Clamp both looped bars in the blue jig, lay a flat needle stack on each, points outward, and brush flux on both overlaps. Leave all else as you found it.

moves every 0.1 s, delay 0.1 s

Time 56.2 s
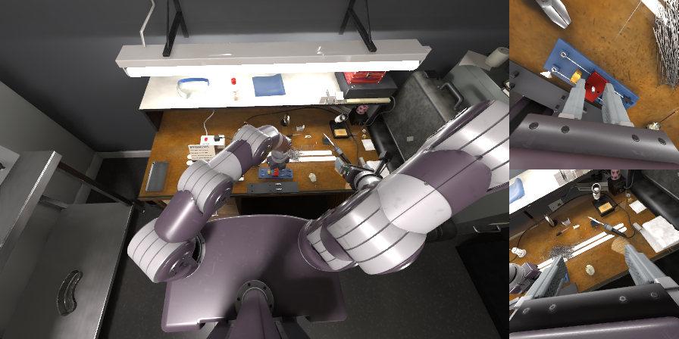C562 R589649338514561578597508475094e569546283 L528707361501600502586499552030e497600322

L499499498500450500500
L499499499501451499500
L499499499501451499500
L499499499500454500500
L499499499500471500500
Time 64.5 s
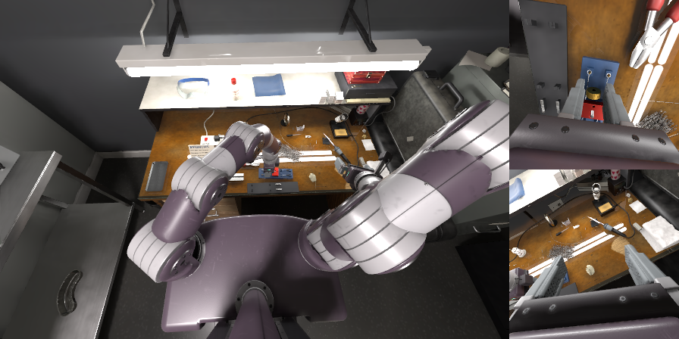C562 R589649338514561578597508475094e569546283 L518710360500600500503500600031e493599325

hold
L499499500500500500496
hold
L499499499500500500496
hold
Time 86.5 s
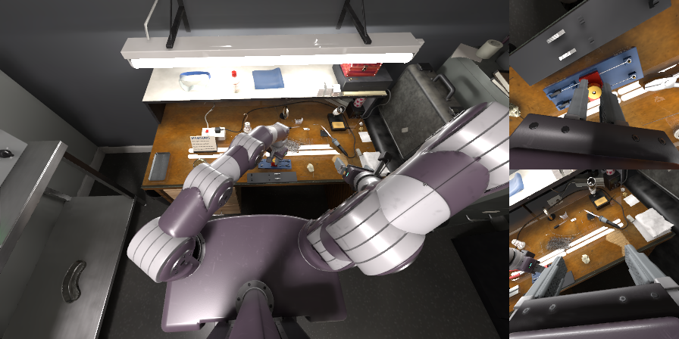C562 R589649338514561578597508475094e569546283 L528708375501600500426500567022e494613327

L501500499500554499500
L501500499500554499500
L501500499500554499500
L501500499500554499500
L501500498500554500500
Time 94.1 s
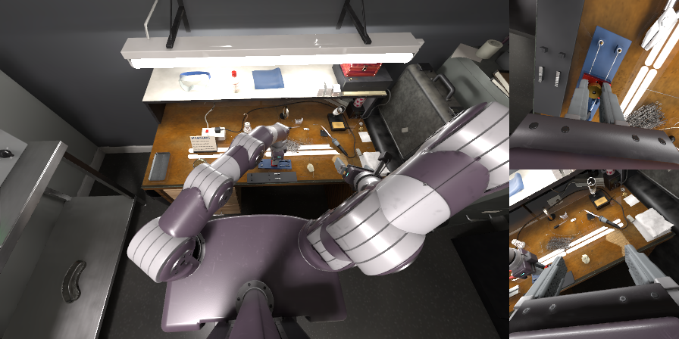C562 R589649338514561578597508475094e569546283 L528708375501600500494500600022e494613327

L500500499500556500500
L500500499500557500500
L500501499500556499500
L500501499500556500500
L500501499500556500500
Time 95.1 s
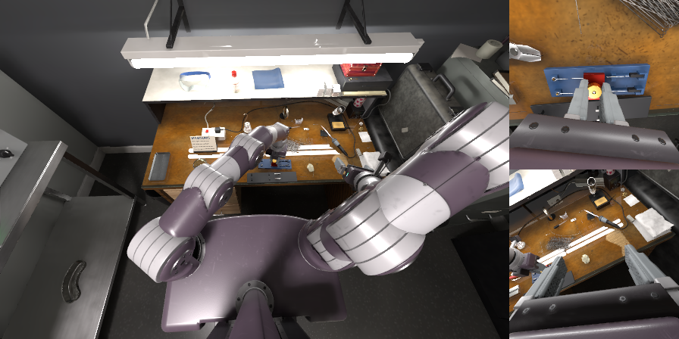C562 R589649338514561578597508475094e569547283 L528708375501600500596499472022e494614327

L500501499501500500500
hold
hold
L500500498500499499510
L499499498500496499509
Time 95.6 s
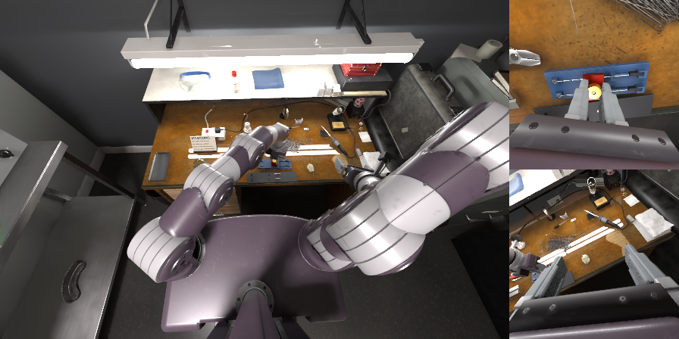C562 R589649338514561578597508475094e569547283 L528708375501600501595500470021e494614327

L499498499500477500500
L499498499500456500500
L499498499500445500500
L499499499500444500500
L499499499500444500500
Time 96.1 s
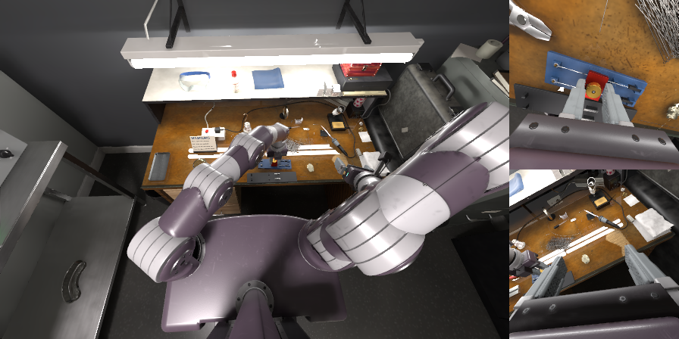C562 R589649338514561578597508475094e568546283 L528708375501600500598499522030e494613327

L499499499500444500500
L499499499500444500500
L500499499500443500500
L499499499500443500500
L499499499500444500500
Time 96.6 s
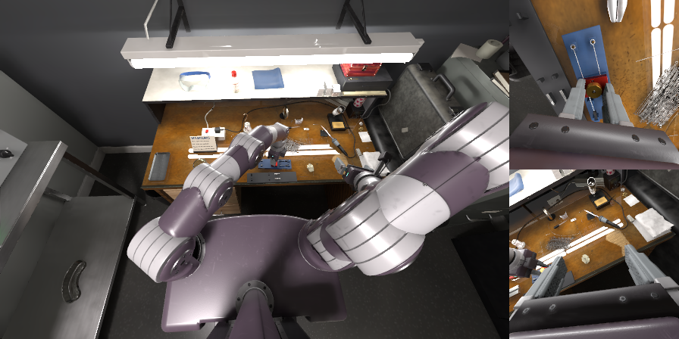C562 R589649338514561578597508475094e568546283 L528708375501600500533499594030e494613327

L499499499500444501500
L499499499500444501500
L499499499500444500500
L499499499501443500500
L499499499501444500500
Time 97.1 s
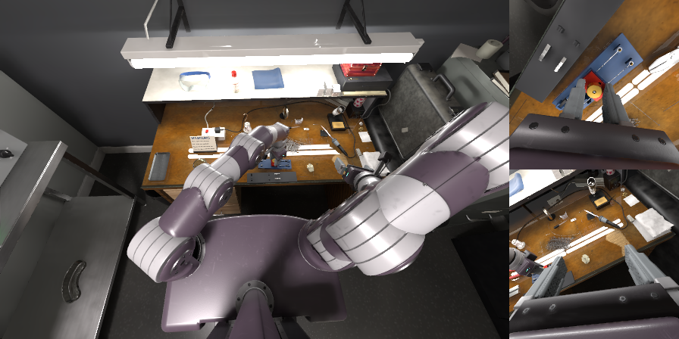C562 R589649338514561578597508475094e568546283 L528708375501600500437501578030e494613327

L500499499500444500500
L499499499500444500500
L499499499500444500500
L499499499500443500500
L499499499500443500500
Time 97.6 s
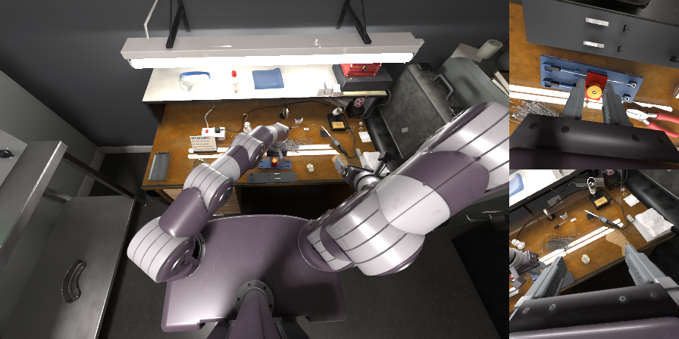C562 R589649338514561578597508475094e568546283 L528708375501600500401501488030e494613327

L499499499501444500500
L499499499501444500500
L500499499500444500500
L500499499500444500500
L499499499500443500500
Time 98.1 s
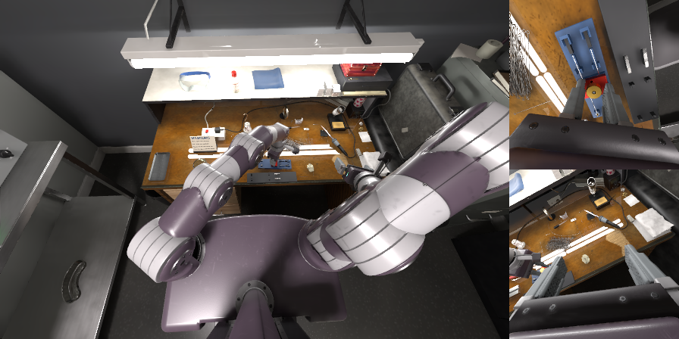C562 R589649338514561578597508475094e568546283 L528708375501600500459500409030e494613327

L499499499501444500500
L499499499501444500500
L500498499500448500500
L499498499500466500500
hold
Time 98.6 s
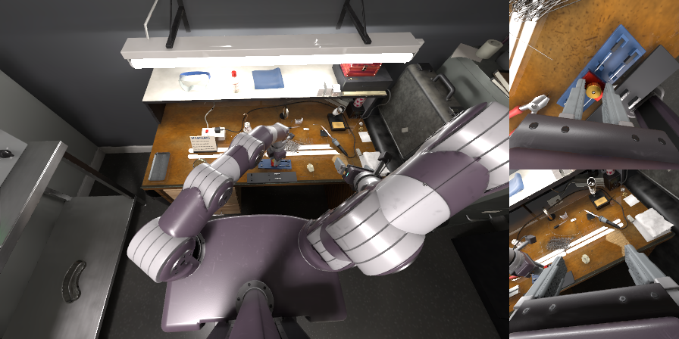C562 R589649338514561578597508475094e568546283 L528708375501600500554499416030e494613327

hold
L500499499500500500470
hold
hold
L499499499
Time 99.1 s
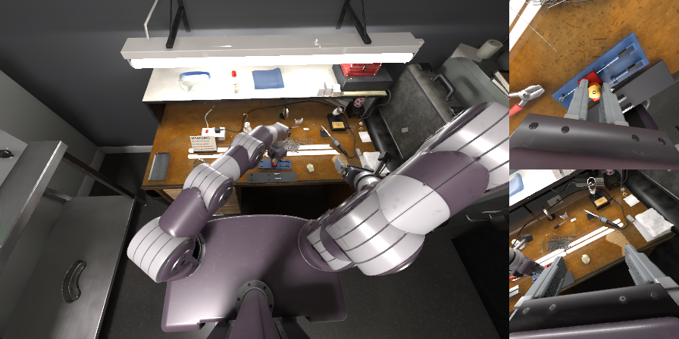C562 R589649338514561578597508475094e569546283 L528708375501600500564499423022e494613327

L499499499500504500500
L499499499500523500500
L499499499500544500500
L499499499500554499500
L499499499500556499500
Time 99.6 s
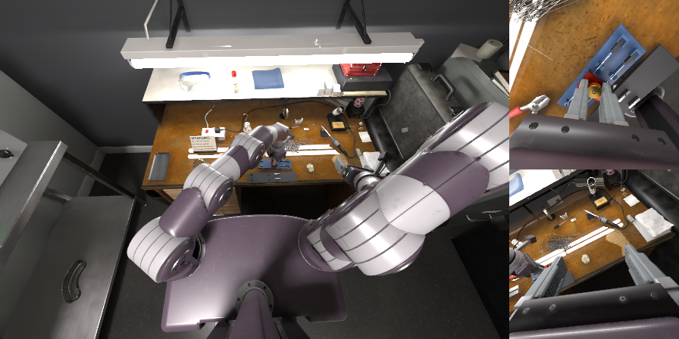C562 R589649338514561578597508475094e568546283 L528708375501600500537500407022e494613327

L499500499500556500500
L499500499500556500500
L499500499500557500500
L499500499500556500500
L499500499500556500500
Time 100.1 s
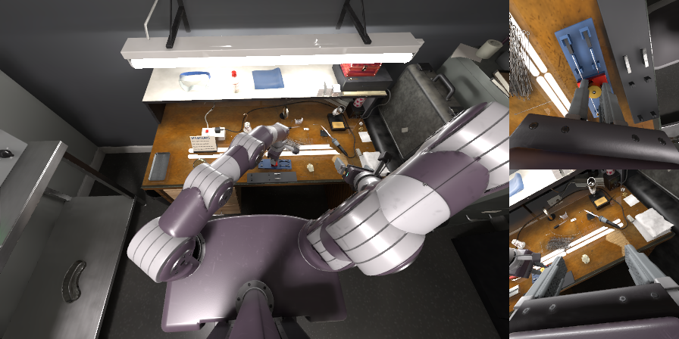C562 R589649338514561578597508475094e568546283 L528708375501600500441501420021e494613327

L499500499500557500500
L499500499499556500500
L499500499499556500500
L499500500500556500500
L499500500500557500500
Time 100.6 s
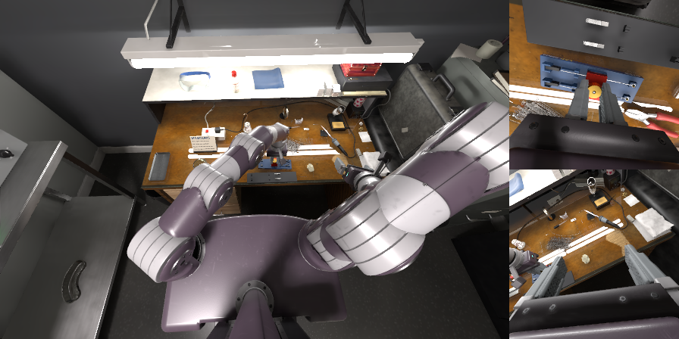C562 R589649338514561578597508475094e569546283 L528708375501600500400501508021e494613327

L499500500500556500500
L499500499500556499500
L500500499500556499500
L500500499500557500500
L500501499500557500500
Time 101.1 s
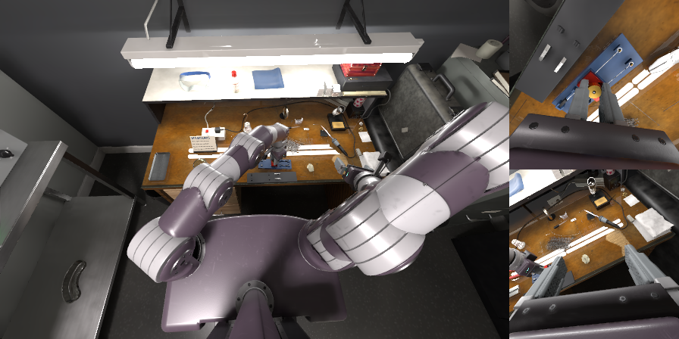C562 R589649338514561578597508475094e569546283 L528708375501600501454500589021e494613327

L499501499500556500500
L499501499500556500500
L499501499500556500500
L499501499499557500500
L499501499499556500500
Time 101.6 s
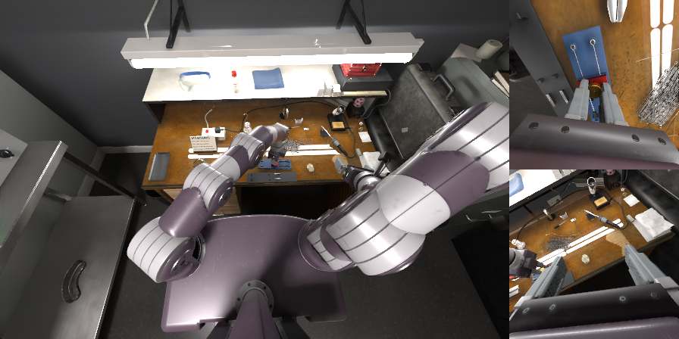C562 R589649338514561578597508475094e569547283 L528708375501600501552499585021e494613327

L499501499500556500500
L500501499500556500500
L500501499500557500500
L499501499500553499500
L499501499500534499500
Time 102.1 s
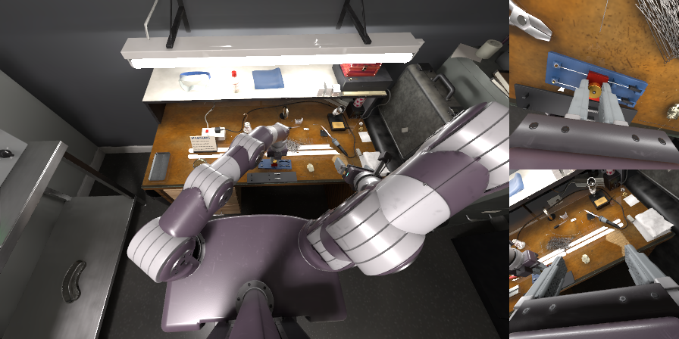C562 R589649338514561578597508475094e569546283 L528708375501600500600499501021e494614327

hold
L499501499500502500500
hold
hold
L499500499500499500510
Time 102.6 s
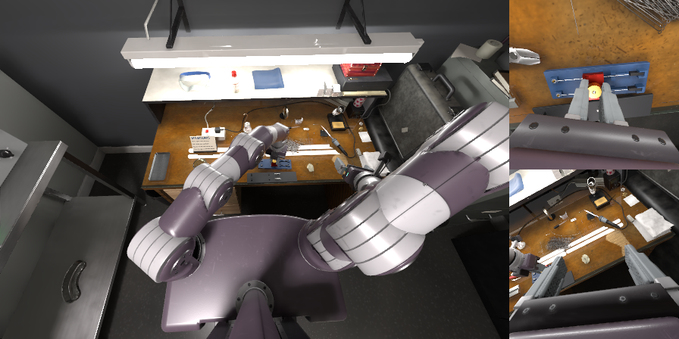C562 R589649338514561578597508475094e569546283 L528708375501600500596499470021e494613327

L499499499500496500500
L499499499500477500500
L500498499500456500500
L499499499500445500500
L499499499500444500500
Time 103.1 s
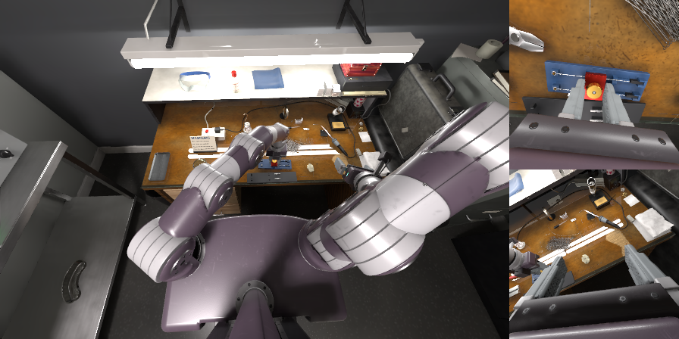C562 R589649338514561578597508475094e568546283 L528708375501600500600499501031e494613327

L499499499500444500500
L500499499501444500500
L499499499501443500500
L499499499500444500500
L499498499500444500500
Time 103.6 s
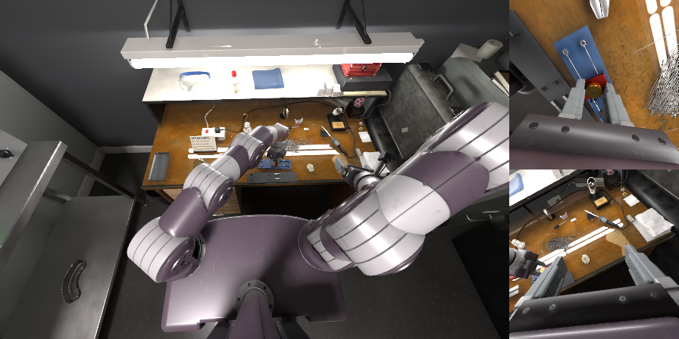C562 R589649338514561578597508475094e568546283 L528708375501600501551499586031e494613327

L499499499500444500500
L500499499500444500500
L499499499500443500500
L499499499500443500500
L499499499500444500500
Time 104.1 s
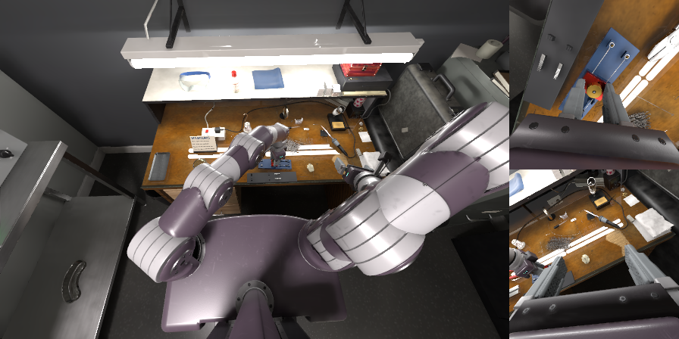C562 R589649338514561578597508475094e568546283 L528708375501600501453500588031e494613327

L499499499500444500500
L499499499500444500500
L499499499500444500500
L499499499500444500500
L499499499500444500500
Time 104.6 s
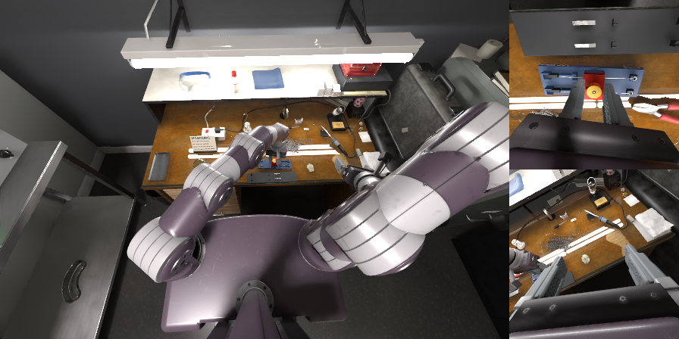C562 R589649338514561578597508475094e568546283 L528708375501600500400501507031e494613327

L500499499500444500500
L500499499500444500500
L499499499501444500500
L499499499501444500500
L499499499500443500500
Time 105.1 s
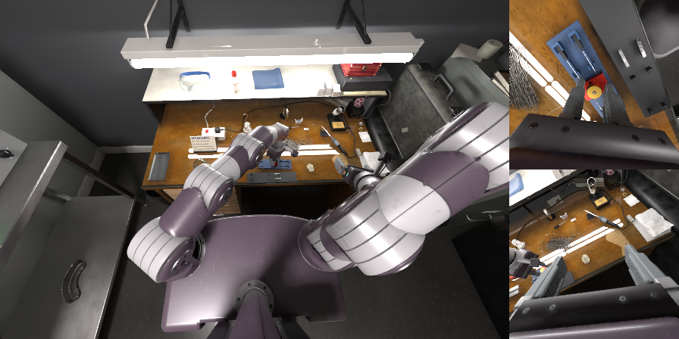C562 R589649338514561578597508475094e568546283 L528708375501600500441501419031e494613327

L499499499500443500500
L499499500500444500500
L500499499500444500500
L499499499500447500500
L499499499501467500500
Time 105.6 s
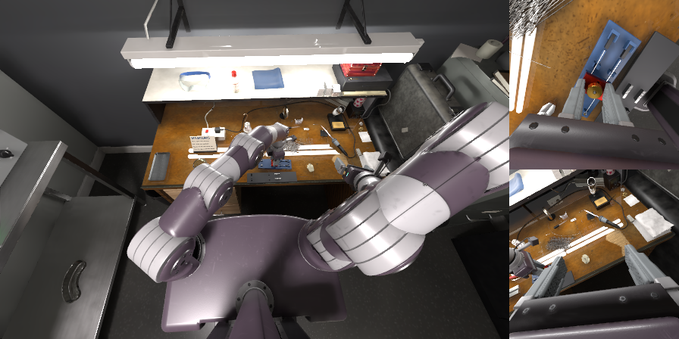C562 R589649338514561578597508475094e568546283 L528708375501600500539499408031e494613327

L499499499501487500500
hold
L500498499500500500469
hold
L499499499
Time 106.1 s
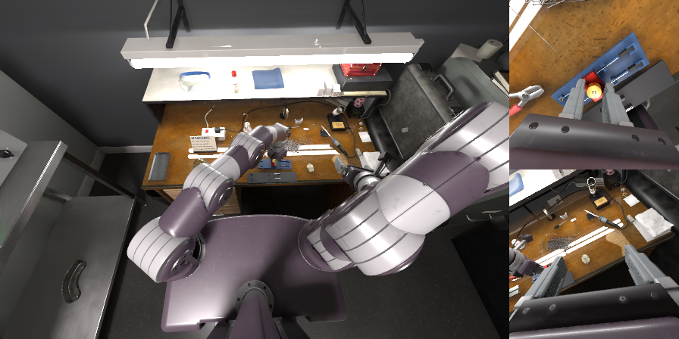C562 R589649338514561578597508475094e568546283 L528708375501600500565499424022e494613327

hold
L499499499500504500500
L499499499500523500500
L499499499500543500500
L499499499500554500500
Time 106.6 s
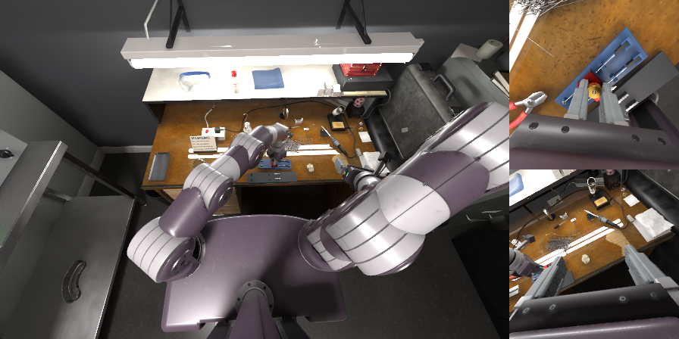C562 R589649338514561578597508475094e568546283 L528708375501600500546500411022e494613327

L499499499500556500500
L499499499500556500500
L499499499500556500500
L499499500500557500500
L499499500500557500500
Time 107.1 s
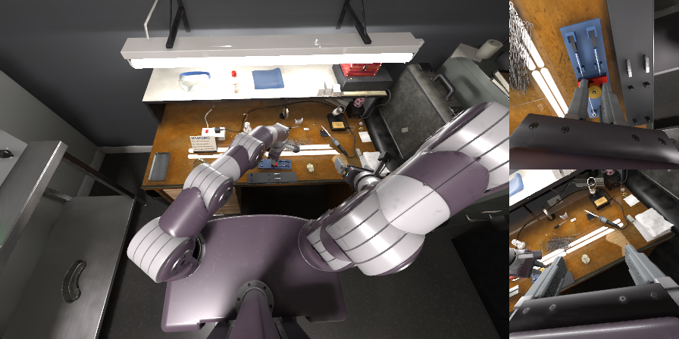C562 R589649338514561578597508475094e568546283 L528708375501600501449501414022e494613327

L499500500499556500500
L499500500499556500500
L499500500500556500500
L499500499500556499500
L500500498500556500500
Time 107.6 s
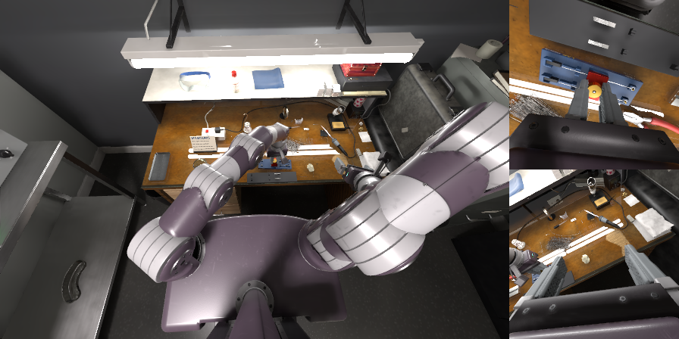C562 R589649338514561578597508475094e569546283 L528708375501600500400501498021e494614327

L499500498500556500500
L499500499500557500500
L499500499500557500500
L499500499500556500500
L499500499500556500500
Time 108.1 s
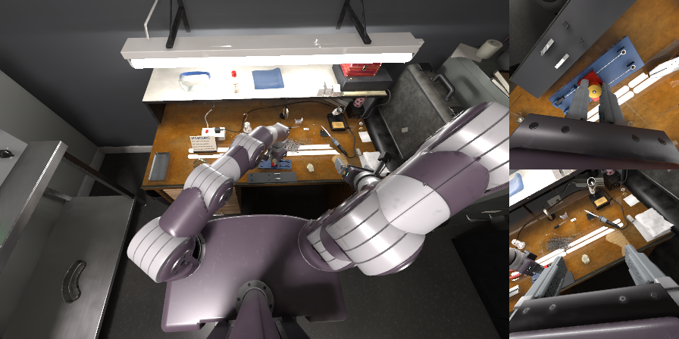C562 R589649338514561578597508475094e568546283 L528708375501600501446500584021e494614327

L499500499499556500500
L498500499499556500500
L498500499500556499500
L498500500500554499500
L499499499500482500500
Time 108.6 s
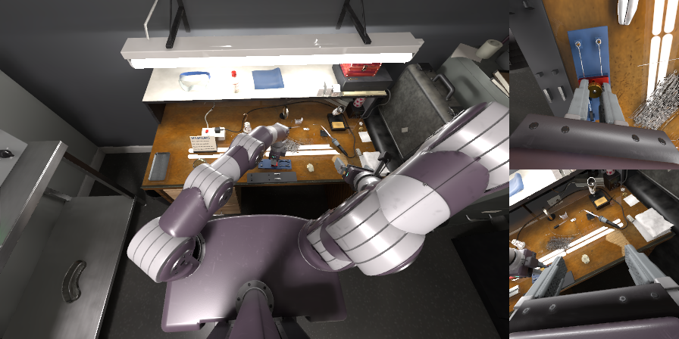C562 R589649338514561578597508475094e568546283 L528708375501600500541499591022e494613327

L500499499500460501500
hold
hold
hold
L500499499500508500500
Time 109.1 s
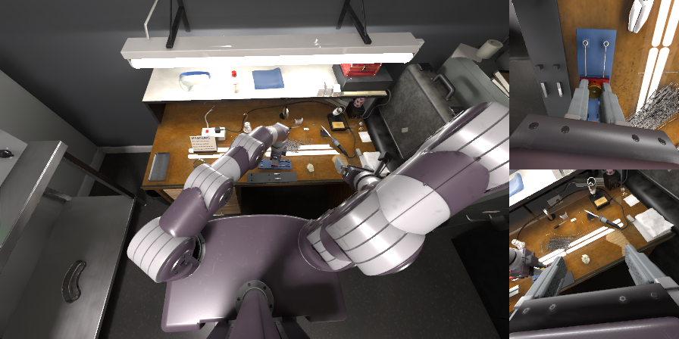C562 R589649338514561578597508475094e569546283 L528708375501600500517500599021e494614327

L500500499500517500500
L500500499500521499500
L499500499500520499500
L498500500500521500500
L498500500500520500500
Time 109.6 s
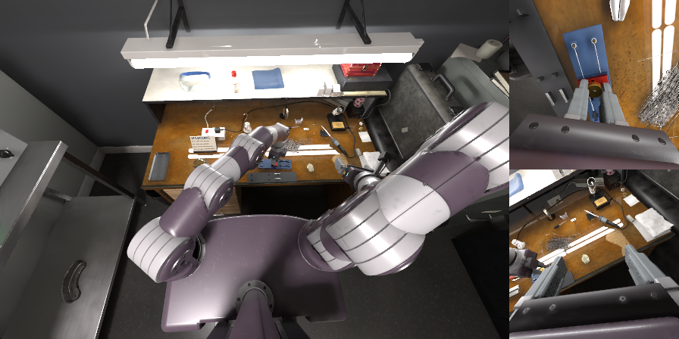C562 R589649338514561578597508475094e568546283 L528708375501600500545500590022e494614327

L499500500500513500500
hold
hold
L500500499500501500510
L500500499500501500508
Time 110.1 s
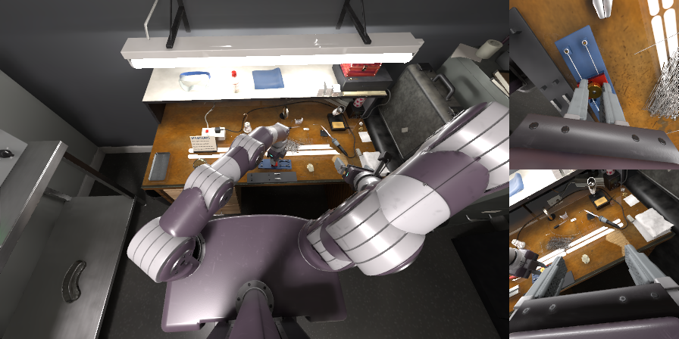C562 R589649338514561578597508475094e569546283 L528708375501600500558500582022e494614327

hold
hold
L499499499
L499494499
L499489499501501500500
L499487500504507501500
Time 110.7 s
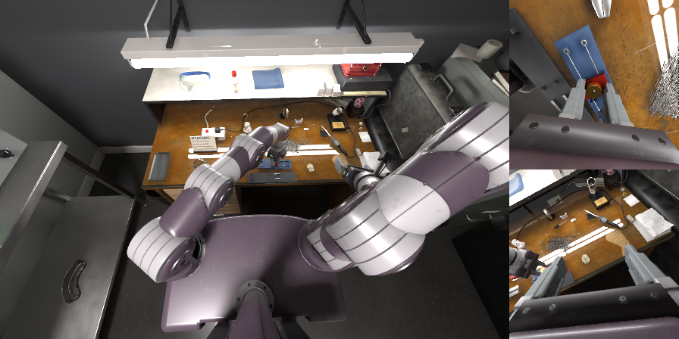C562 R589649338514561578597508475094e568546283 L528708374500600500558500581030e494614327

L500490500507515503488
L501493501510525505500
L502495502513534506500
L502496502514538506500
L503497501514538505500
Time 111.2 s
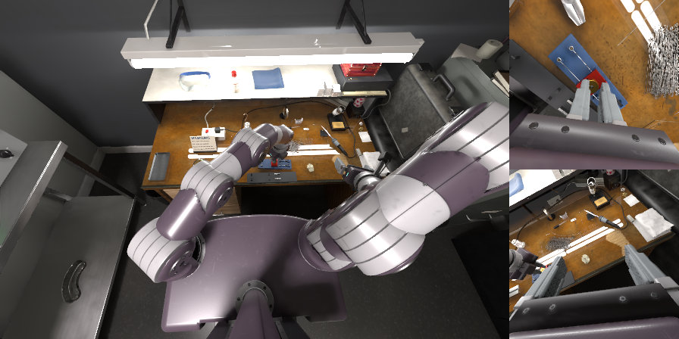C562 R589649338514561578597508475094e568546283 L529704375497599515582494556018e497604324

L503498499513539504500
L504498497511540503500
L504498495510540501500
L503498494509540500500
L503499491508540499500
